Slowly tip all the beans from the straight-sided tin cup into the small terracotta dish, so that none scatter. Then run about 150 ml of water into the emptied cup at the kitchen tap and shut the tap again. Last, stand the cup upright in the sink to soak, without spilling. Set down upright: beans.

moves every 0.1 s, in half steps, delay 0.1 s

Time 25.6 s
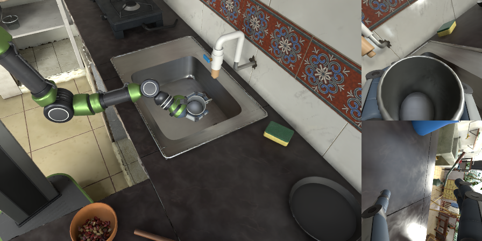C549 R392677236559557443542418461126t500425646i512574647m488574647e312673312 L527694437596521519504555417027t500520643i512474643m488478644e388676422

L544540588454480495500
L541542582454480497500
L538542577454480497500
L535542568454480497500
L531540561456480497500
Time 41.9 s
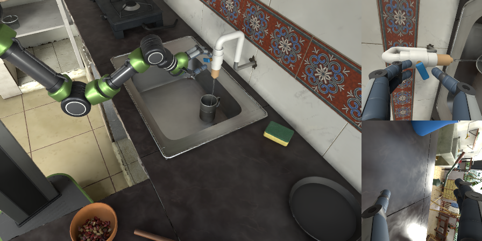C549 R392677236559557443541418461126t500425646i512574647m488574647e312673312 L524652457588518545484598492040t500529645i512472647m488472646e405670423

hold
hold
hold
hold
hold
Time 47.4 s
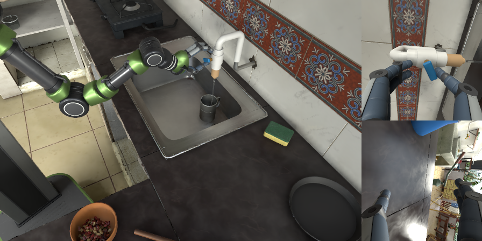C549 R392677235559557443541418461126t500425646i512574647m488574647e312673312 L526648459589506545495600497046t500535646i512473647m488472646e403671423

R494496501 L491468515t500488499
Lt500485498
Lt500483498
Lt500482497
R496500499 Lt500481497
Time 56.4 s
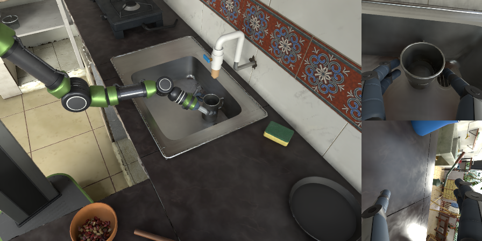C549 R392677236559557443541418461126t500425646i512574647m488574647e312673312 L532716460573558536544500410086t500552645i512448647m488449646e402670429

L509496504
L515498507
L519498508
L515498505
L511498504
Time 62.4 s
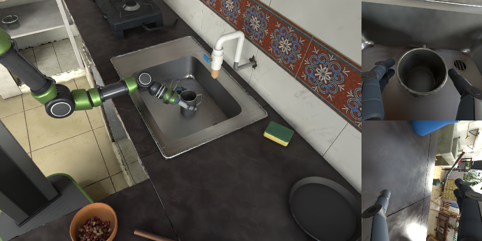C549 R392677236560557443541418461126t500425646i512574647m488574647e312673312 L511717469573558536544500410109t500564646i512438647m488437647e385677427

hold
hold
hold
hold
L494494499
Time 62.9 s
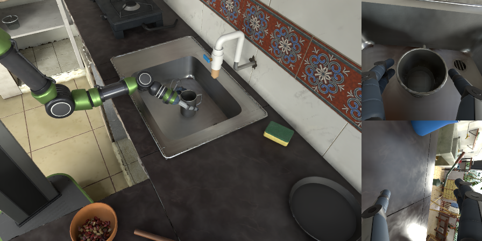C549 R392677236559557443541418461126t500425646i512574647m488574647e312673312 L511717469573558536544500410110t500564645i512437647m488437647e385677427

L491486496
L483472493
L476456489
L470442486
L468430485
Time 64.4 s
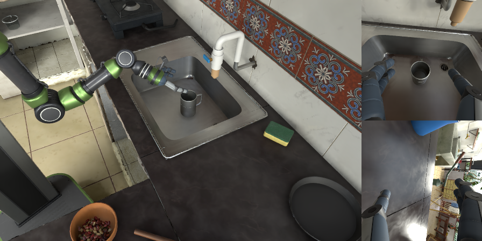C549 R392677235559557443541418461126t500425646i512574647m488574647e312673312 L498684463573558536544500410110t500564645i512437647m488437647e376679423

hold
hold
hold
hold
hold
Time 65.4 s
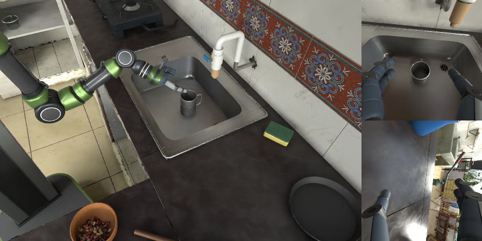C549 R392677235559557443541418461126t500425646i512574647m488574647e312673312 L498683463573558536544500410110t500564645i512437647m488437647e376679423

hold
hold
hold
hold
hold
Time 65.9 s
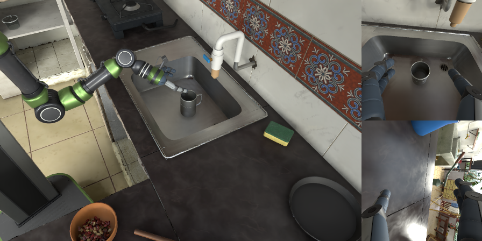C549 R392677235559557443541418461126t500425646i512574647m488574647e312673312 L498683463573558536544500410110t500564645i512437647m488437647e376679423

done
